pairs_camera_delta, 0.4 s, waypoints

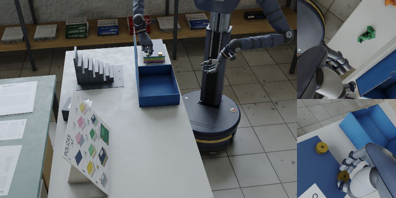R -1 -297 2275, 1 78 62, 45 55 -70, 18, tips 14 29 124, 24 61 125, 6 63 125, -10 40 61, -21 40 55. L 323 -187 2064, -97 13 20, -22 -78 -59, 24, tips 15 -28 124, 21 -66 125, 4 -66 125, -12 -67 122, -28 -69 109. Base. Camera 2046, -2 -78 -62

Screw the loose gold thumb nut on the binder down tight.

R: position x=+0 y=+0 z=+0 rotation rx=+0.7 ry=+31.5 rz=+25.4 grip=-15 thumb thumb_x=+1 thumb_y=+12 thumb_z=-3 index index_x=-1 index_y=-6 index_z=-2 middle middle_x=+0 middle_y=-6 middle_z=-2 ring ring_x=+0 ring_y=+0 ring_z=-3 little little_x=+0 little_y=+0 little_z=-2 | L: position x=+0 y=+0 z=+0 rotation rx=-0.1 ry=+0.0 rz=+0.0 grip=+1 thumb thumb_x=+0 thumb_y=+0 thumb_z=+0 index index_x=+0 index_y=+0 index_z=+0 middle middle_x=+0 middle_y=+0 middle_z=+0 ring ring_x=+0 ring_y=+0 ring_z=+0 little little_x=+0 little_y=+0 little_z=+0 | base forward=+0 left=+0 turn_left=+0.0
